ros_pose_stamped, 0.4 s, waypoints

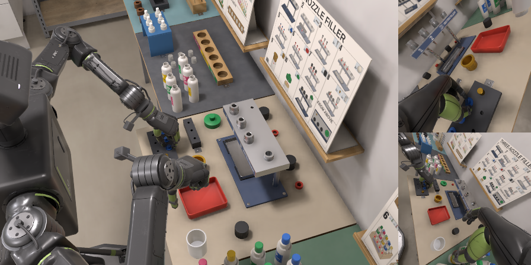R 372 -159 316, -1 -1 -100, 76 65 -1, 72, tips 15 3 125, 24 90 126, 6 90 126, -10 40 66, -22 39 59. L 392 241 30, 0 0 -100, -87 49 0, 6, tips 15 -32 124, 15 -62 125, 6 -44 75, -10 -40 66, -22 -39 60. Base. Camera 287 -735 1151, 15 66 -74, 96 -27 -5
right_pose: {position: {x: 0.3717, y: -0.1589, z: 0.3164}, orientation: {x: -0.420, y: -0.907, z: 0.005, w: 0.001}}
right_gripper: {position: 0.0722}
right_thumb: {thumb_x: 0.0149, thumb_y: 0.0033, thumb_z: 0.1245}
right_index: {index_x: 0.0240, index_y: 0.0905, index_z: 0.1259}
right_middle: {middle_x: 0.0058, middle_y: 0.0905, middle_z: 0.1256}
right_ring: {ring_x: -0.0099, ring_y: 0.0400, ring_z: 0.0660}
right_little: {little_x: -0.0215, little_y: 0.0394, little_z: 0.0594}
left_pose: {position: {x: 0.3916, y: 0.2414, z: 0.0299}, orientation: {x: -0.504, y: 0.864, z: 0.000, w: 0.003}}
left_gripper: {position: 0.0057}
left_thumb: {thumb_x: 0.0153, thumb_y: -0.0320, thumb_z: 0.1243}
left_index: {index_x: 0.0155, index_y: -0.0618, index_z: 0.1253}
left_middle: {middle_x: 0.0063, middle_y: -0.0436, middle_z: 0.0745}
left_ring: {ring_x: -0.0100, ring_y: -0.0400, ring_z: 0.0659}
left_little: {little_x: -0.0216, little_y: -0.0390, little_z: 0.0600}
base: {forward: 0.0000, left: 0.0000, turn_left: 0.000}

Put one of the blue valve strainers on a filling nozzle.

right_pose: {position: {x: 0.3715, y: -0.1591, z: 0.3165}, orientation: {x: -0.420, y: -0.907, z: 0.005, w: 0.001}}
right_gripper: {position: 0.0725}
right_thumb: {thumb_x: 0.0147, thumb_y: 0.0032, thumb_z: 0.1246}
right_index: {index_x: 0.0240, index_y: 0.0904, index_z: 0.1259}
right_middle: {middle_x: 0.0058, middle_y: 0.0906, middle_z: 0.1256}
right_ring: {ring_x: -0.0099, ring_y: 0.0399, ring_z: 0.0659}
right_little: {little_x: -0.0207, little_y: 0.0394, little_z: 0.0590}
left_pose: {position: {x: 0.3917, y: 0.2415, z: 0.0299}, orientation: {x: -0.504, y: 0.864, z: 0.000, w: 0.003}}
left_gripper: {position: 0.0009}
left_thumb: {thumb_x: 0.0148, thumb_y: -0.0351, thumb_z: 0.1243}
left_index: {index_x: 0.0165, index_y: -0.0577, index_z: 0.1253}
left_middle: {middle_x: 0.0063, middle_y: -0.0435, middle_z: 0.0746}
left_ring: {ring_x: -0.0100, ring_y: -0.0401, ring_z: 0.0656}
left_little: {little_x: -0.0213, little_y: -0.0391, little_z: 0.0601}
base: {forward: 0.0000, left: 0.0001, turn_left: 0.000}
